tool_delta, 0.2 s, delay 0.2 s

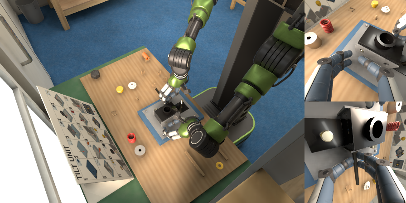R 31 820 558, -46 84 -29, -71 -54 -45, 5, tips 0 -12 145, 12 10 147, -12 10 146. L 41 825 416, -62 70 35, 50 2 86, 14, tips 0 16 145, 12 -15 147, -12 -15 146. Base. Camera 886, -3 83 56, 100 4 0

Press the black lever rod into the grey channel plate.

R510501501500500500495t500513494i500489496m500491496 L494502506499499499511t500500500i500500500m500478505 B500500500
